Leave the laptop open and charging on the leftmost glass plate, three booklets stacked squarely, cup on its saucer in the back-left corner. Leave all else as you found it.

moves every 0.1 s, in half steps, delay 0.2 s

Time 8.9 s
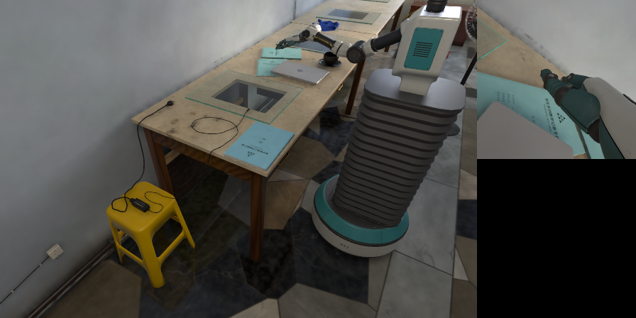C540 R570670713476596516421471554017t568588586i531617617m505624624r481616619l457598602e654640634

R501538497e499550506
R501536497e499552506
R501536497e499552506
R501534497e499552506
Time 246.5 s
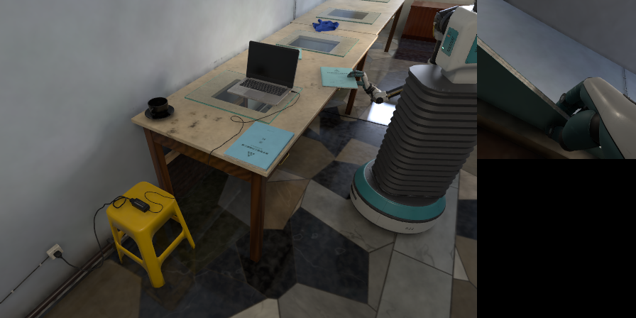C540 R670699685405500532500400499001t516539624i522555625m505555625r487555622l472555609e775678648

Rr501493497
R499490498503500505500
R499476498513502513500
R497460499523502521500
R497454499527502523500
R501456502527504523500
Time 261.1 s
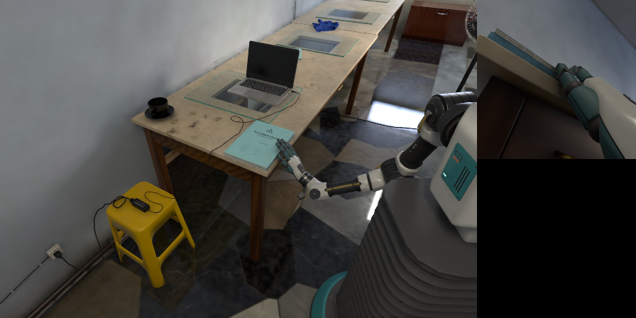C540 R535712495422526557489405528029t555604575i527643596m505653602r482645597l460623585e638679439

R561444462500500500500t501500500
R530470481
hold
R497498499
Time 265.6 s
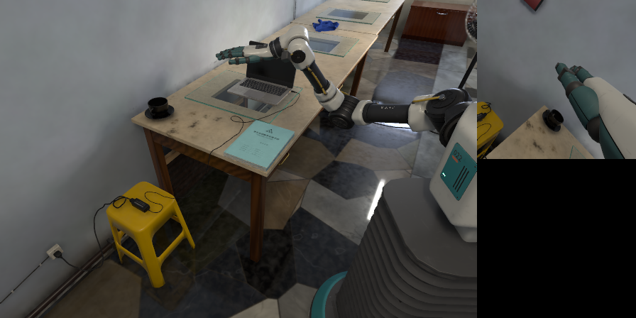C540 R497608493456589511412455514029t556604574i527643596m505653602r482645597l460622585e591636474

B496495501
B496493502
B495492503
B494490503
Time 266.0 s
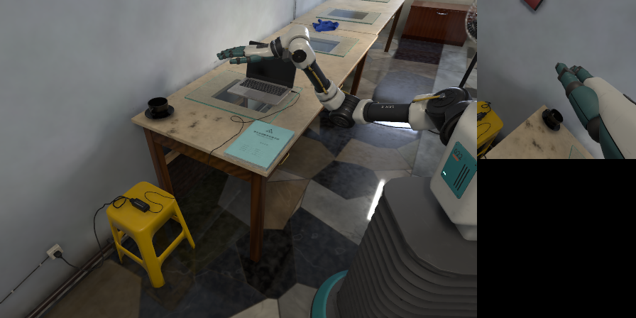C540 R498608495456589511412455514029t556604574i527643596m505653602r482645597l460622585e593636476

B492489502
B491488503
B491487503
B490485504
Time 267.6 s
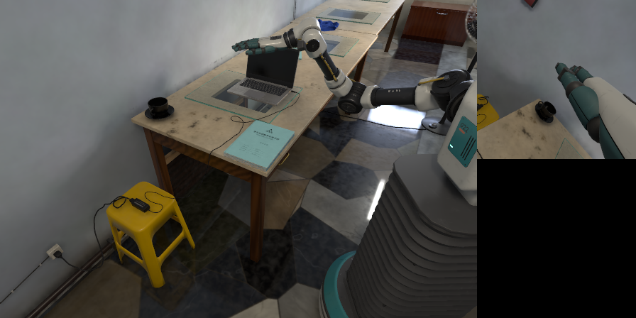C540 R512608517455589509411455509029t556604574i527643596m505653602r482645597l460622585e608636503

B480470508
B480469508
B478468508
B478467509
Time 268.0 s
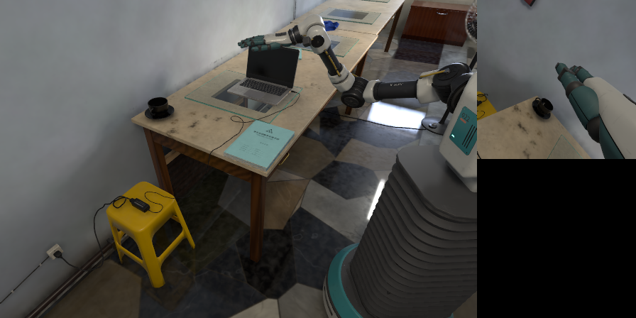C540 R517608525455589508411455507029t556604574i527643596m505653602r482645597l460622585e612636512

B477466509
B476465509
B476465509
B476464510
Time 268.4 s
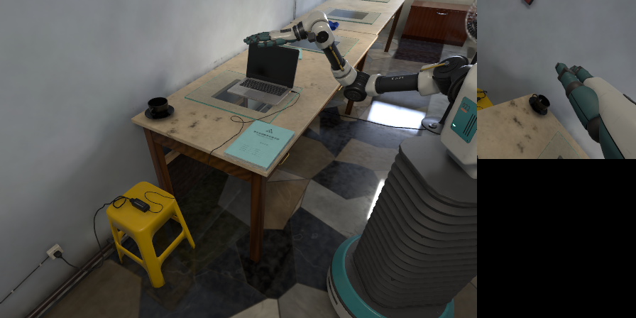C540 R524608537455589507411455505029t556604574i527643596m505653602r482645597l460622585e620636528

B475462510
B474462510
B474462510
B473460510
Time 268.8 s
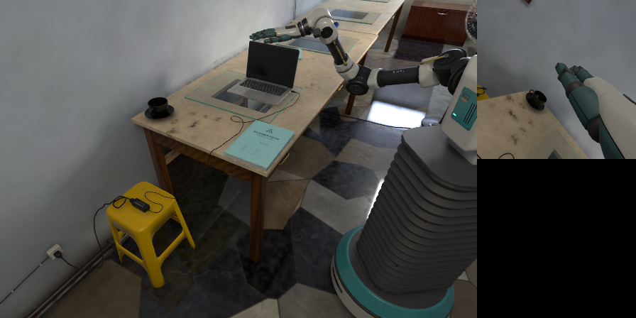C540 R529608547455589505411455502029t556604574i527643596m505653602r482645597l460622585e624636539

B473460510
B473460511
B473459511
B473459511
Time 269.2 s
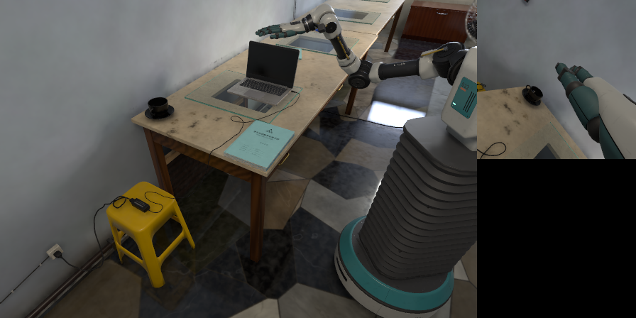C540 R536608560455589504411455500029t556604574i527643596m505653602r482645597l460622585e631636554

B472458511
B471457511
B471457511
B471457511
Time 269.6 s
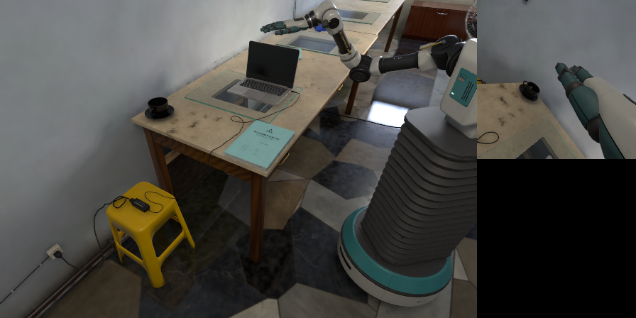C540 R542608573455589503411455497029t556604574i527643596m505653602r482645597l460622585e637636570

B470456512
B470456512
B471457511
B471456511
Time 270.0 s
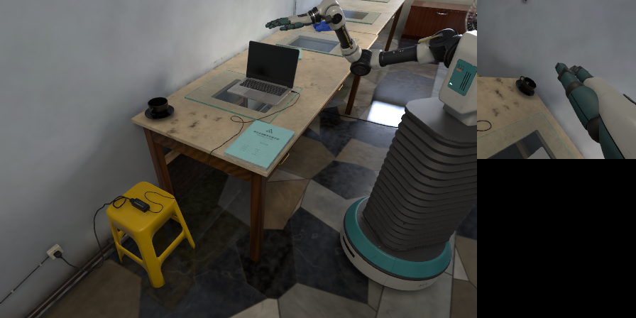C540 R548608588455589501411455494029t556604574i527643596m505653602r482645597l460622585e643636588

B470455512
B471456512
B470455512
B470456511
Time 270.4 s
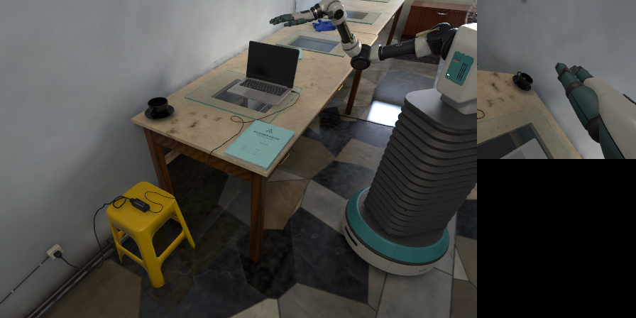C540 R553608602455589500411455491029t556604574i527643596m505653602r482645597l460622585e649636606

B470456511
B470456512
B471457512
B471457511
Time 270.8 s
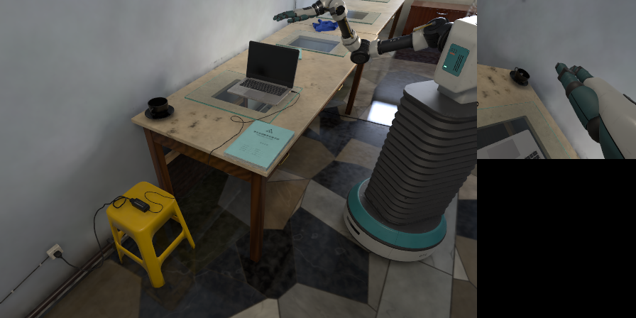C540 R560608620455589498412455487029t556604574i527643596m505653602r482645597l460622585e655636629

B471456511
B472457511
B472457512
B471457511
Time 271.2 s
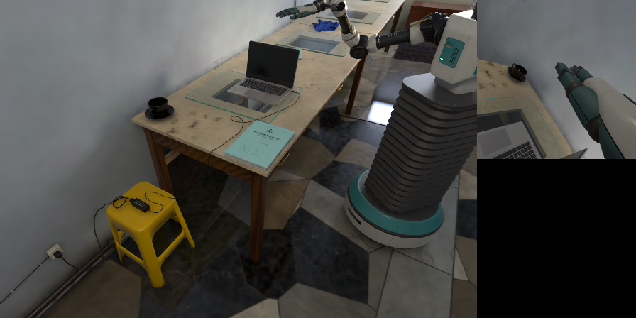C540 R563608633455589496412455485029t556604574i527643596m505653602r482645597l460622585e658636643

B471458511
B472459511
B472459511
B472459511
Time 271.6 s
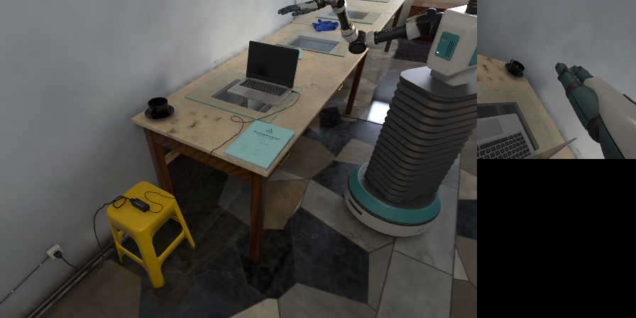C540 R568608649455589495413455482029t556604574i527643596m505653602r482645597l460622585e663636665

B473460511
B474460510
B474461510
B474462510
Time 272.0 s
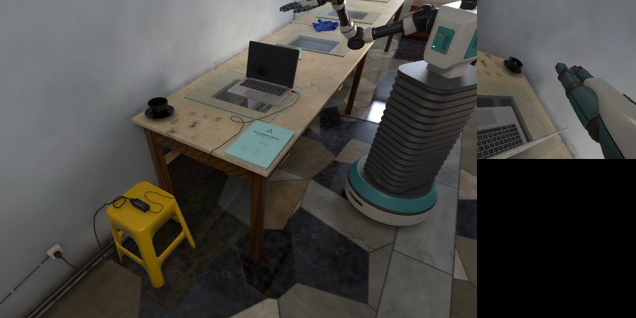C540 R571608662455589493413455479029t556604574i527643596m505653602r482645597l460622585e665636678

B475462510
B475463510
B476464509
B476465509
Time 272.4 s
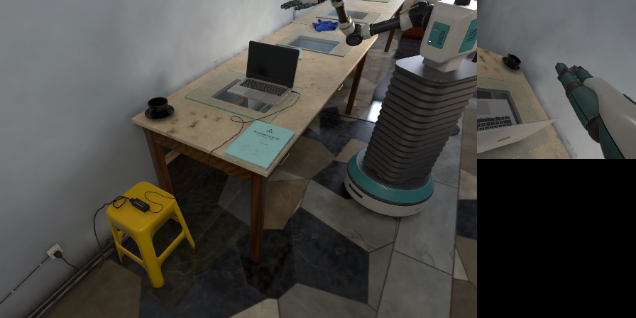C540 R574608677455589492414455476029t556604574i527643596m505653602r482645597l460622585e667636698

B477466509
B478467509
B478467509
B479469508
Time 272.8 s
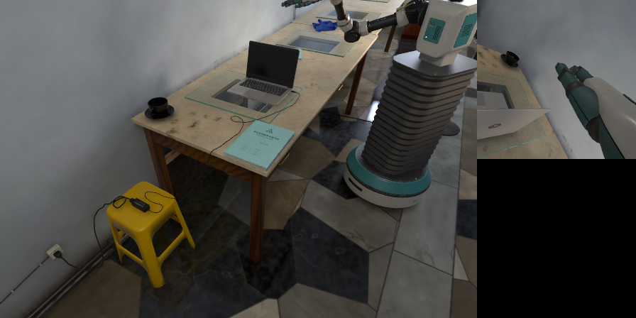C540 R576608689456589491415455474029t556604574i527643596m505653602r482645597l460622585e669636713

B479469508
B480471508
B480471508
B482473507
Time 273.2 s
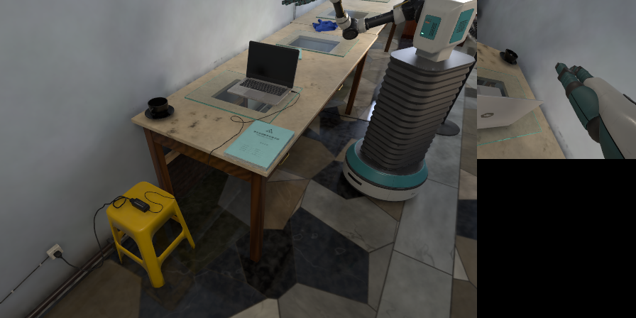C540 R577608699456589490415455472029t556604574i527643596m505653602r482645597l460622585e670636723

B482473507
B483475506
B484476506
B485477506
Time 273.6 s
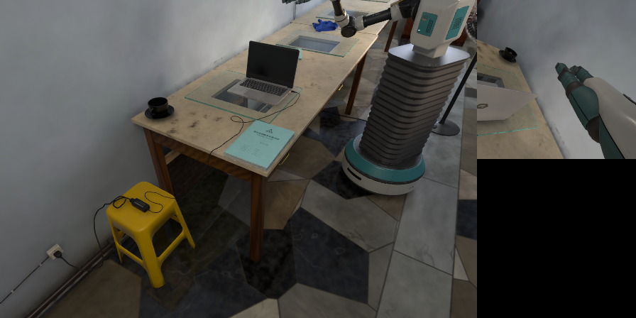C540 R578608708456589489416455470029t556604574i527643596m505653602r482645597l460622585e670636735

B485478506
B485479506
B487481505
B488482505
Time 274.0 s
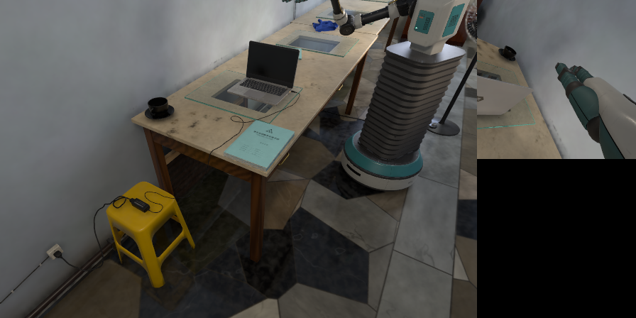C540 R579608718456589488416455469029t556604574i527643596m505653602r482645597l460622585e671636747

B489483504
B489485504
B490486504
B491487504
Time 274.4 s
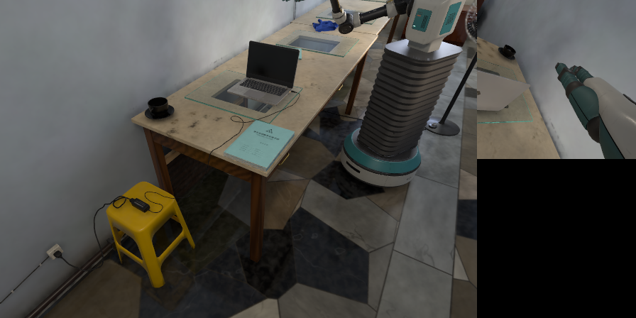C540 R580608723456589488417455468029t556604574i527643596m505653602r482645597l460622585e671636753

B492488503
B493490502
B494491502
B495493502
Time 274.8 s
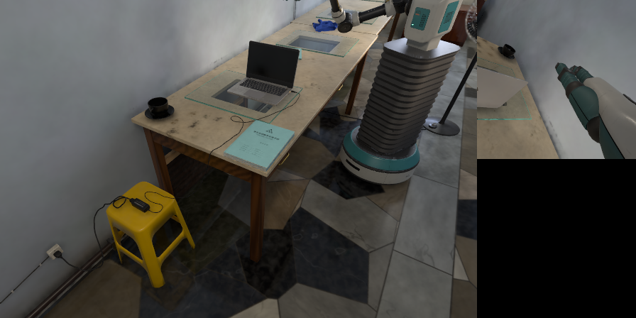C540 R580608728456589487417455467029t556604574i527643596m505653602r482645597l460622585e671636759

B496494502
B497495501
B498496501
hold
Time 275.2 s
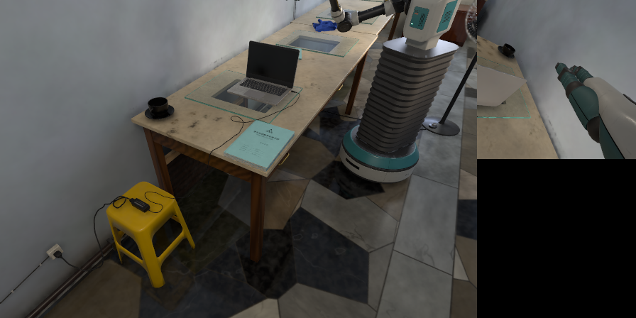C540 R580608730456589487417455466029t556604574i527643596m505653602r482645597l460622585e671636762

hold
hold
hold
Rt501499500
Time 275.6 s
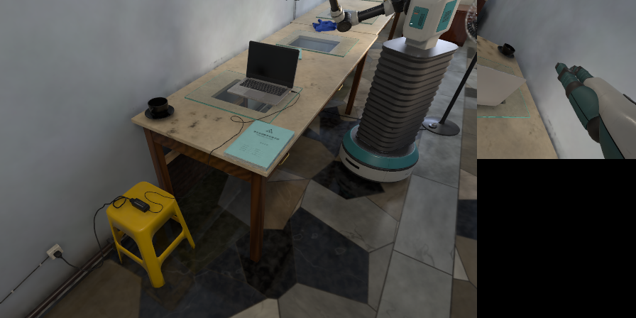C540 R580608731457589487417455466029t556604574i527643596m505653602r482645597l460622585e671636763

Rt505496502i503501499m500501499
Rt508493505i505502498m500502497r498501498l498501499
Rt510488509i507503497m501503496r496503497l494501498
Rt509489508m501503496r496503496l492501497
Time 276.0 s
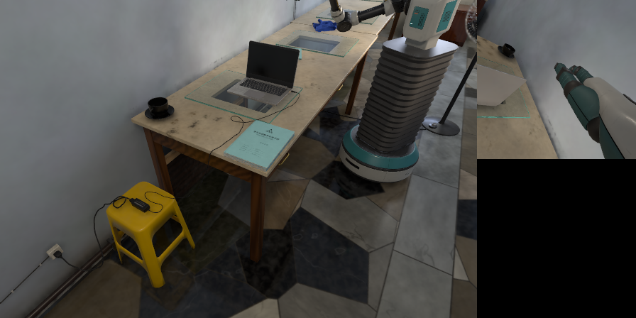C540 R580608731457589487417455466032t558602576i528644596m505654602r482645597l460622585e671636763

Rr497502498l493500498
Rt503495504
Rt501496504l498500499
R503496501t501498502i500498503m500497504r500498503l500498503
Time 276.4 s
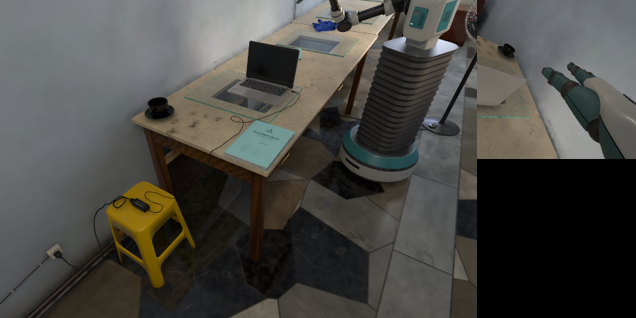C540 R580608731457589487417455466046t568590584i534646593m506657598r478648593l452623582e671636763

R490516518499504498500i498489512m500486515r501488513l503490511
R471544544495512496500
R459566566494516494500i499490510m500486513r501490510l502491509
R459570573495518496500i498485511m500480513r502485511l503486510
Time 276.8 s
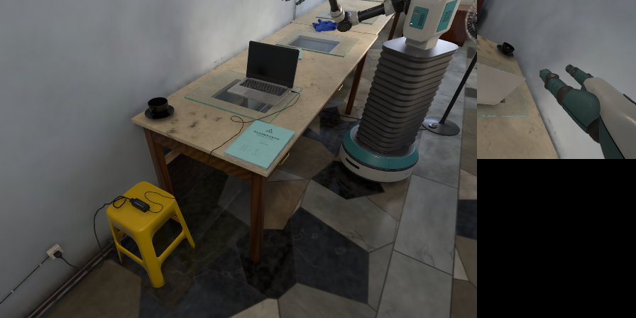C540 R579610733457589487416455468042t569588587i533640601m506649607r478641602l452618589e671636764

R467570575497518495500i498482512m500481512r502482511l504485509
R474568575500518496500i498489507m500488507r501489507l502495503
R478566578500518496500m500499501l500499500
R483568582500518496500i500498501m500497501r501496502l501497501
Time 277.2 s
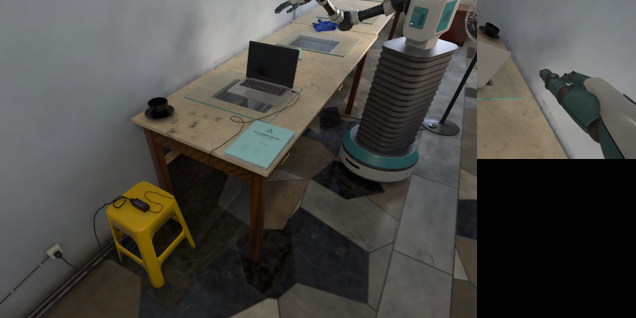C540 R571625748459591489411458480021t569588587i531621615m506627623r480622616l457601601e676637772

R488568583500516496500t499500500i499494503m500493503r501492504l502493503
R492566585502516496500t499501500i499492504m500490504r501490504l502493504
R496564588502516496500t500500499i500498501m500501500r500499501l500500501
R499562585503516498500t501500500m500504498r500502499l499502499
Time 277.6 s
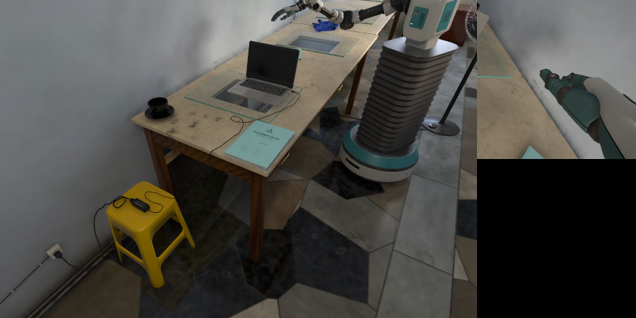C540 R566641767462592494408461492014t568588587i530615618m506620626r481614619l458597603e682637781

R503560588502516499500
R508560587502516499500
R512558590502516499500
R514558590502516499500
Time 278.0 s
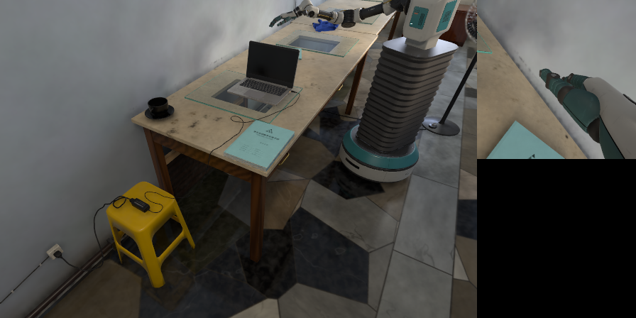C540 R566653783463593499407463501017t569588587i530616618m506624624r481616619l457599602e685636785

R517554591503516501500
R519554590501516502500
R515538566501512502500
R510516531
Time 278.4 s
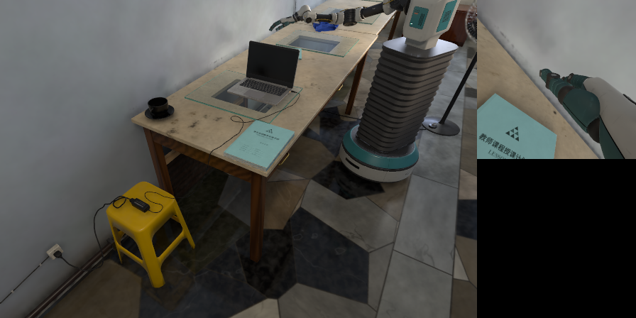C540 R569667803463593504408463511017t569588587i530616617m506624624r481616619l457599602e689636790

hold
hold
hold
hold
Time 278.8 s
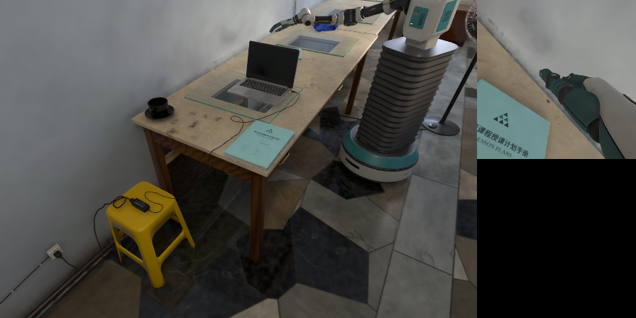C540 R569669808463593505408463514017t569588587i530616617m506624624r481616619l457599602e690636790

hold
R506494498
hold
hold
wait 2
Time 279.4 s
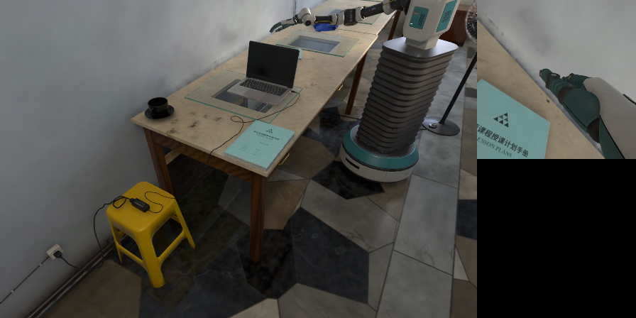C540 R570669808463593505408463514017t569588587i530616617m506624624r481616619l457599602e690636791

B499496499
B497488496
B496480493
B495477492
B497483494
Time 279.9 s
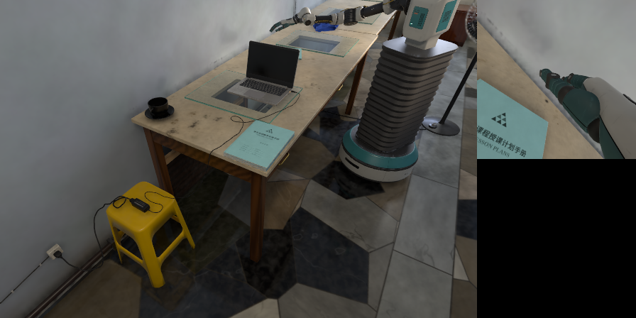C540 R570668811463593506408463514017t569588587i530616617m506624624r481616619l457599602e690636795

hold
hold
hold
hold
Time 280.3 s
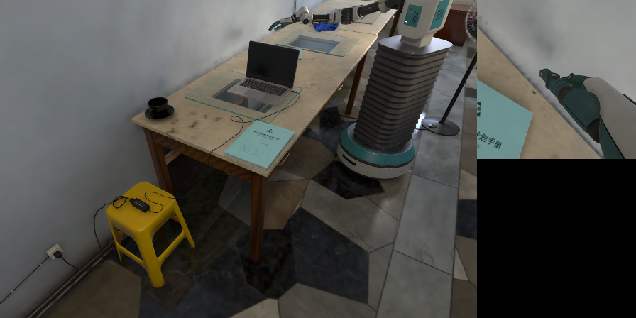C540 R569670822463593505409463516017t569588587i530616617m506624624r481616619l457599602e689636801

R503502505500502500500
hold
R503498501
hold
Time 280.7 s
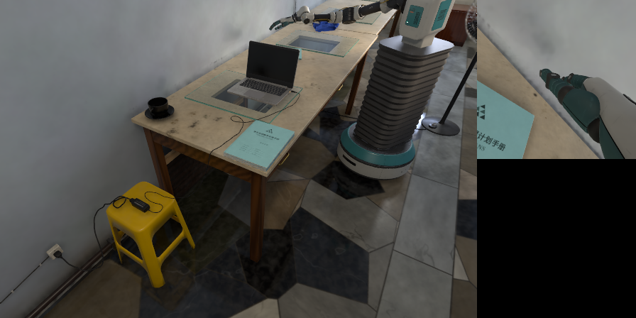C540 R569669820463593507409463516017t569588587i530616617m506624624r481616619l457599602e689636800

hold
R505498497
R504512500e496514498
R504530500e496530500
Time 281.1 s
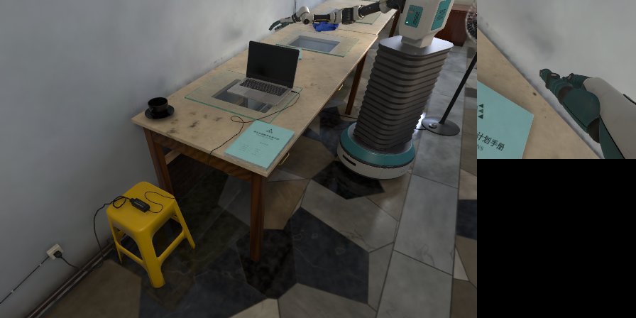C540 R569669820463593507409463516017t569588587i530616617m506624624r481616619l457599602e689636800

R503548498e497542502
R503552498e497546502
R503544498502500499500e498540504
R503538498e497536507
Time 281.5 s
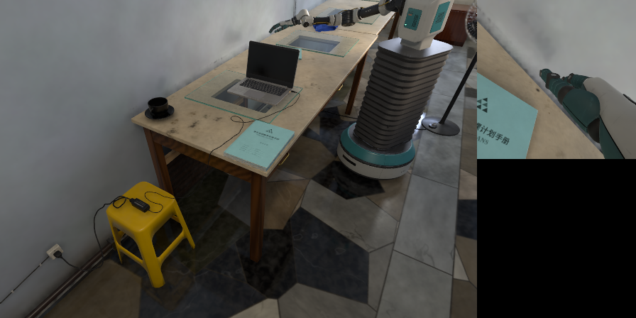C540 R569677820463593507409463516017t569588587i530616617m506624624r481616619l457599602e689643801

R503536498500500500500e499536510
R504540500e500534512
R504538500e501530513
R506528498e502518518
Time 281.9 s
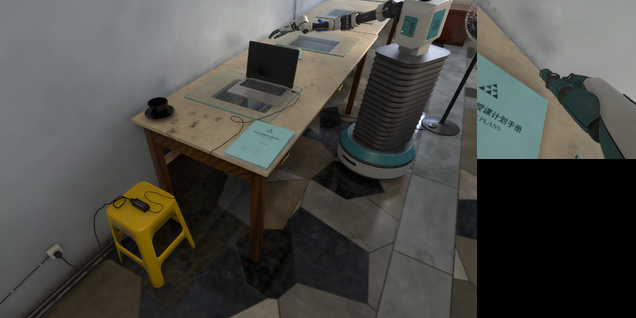C540 R569686820464593507408463516017t569588587i530616617m506624624r481616619l457599602e689648802

R505510497498500501500e502504518
R506494498
hold
hold
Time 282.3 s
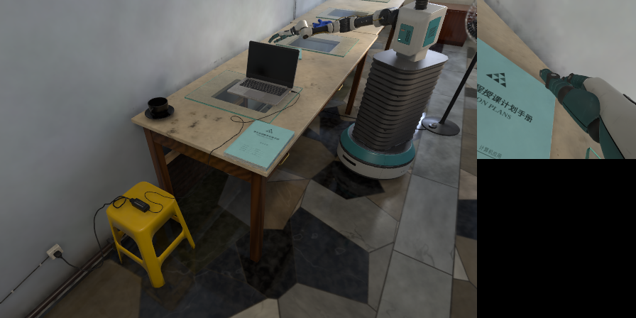C540 R569693820464593507408463516017t569588587i530616617m506624624r481616619l457599602e690652806

R506500498
hold
R503498501
R499494503504500500500
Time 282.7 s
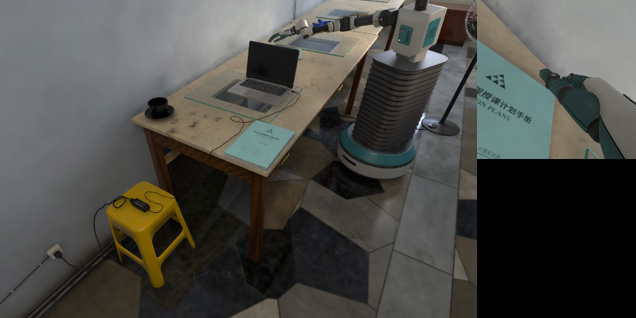C540 R569692820463593506409463516017t569588587i530616617m506624624r481616619l457599602e690651806

R493496504508498497500
R486498504507498496500
R482502502504500495500
R476502496498502494500
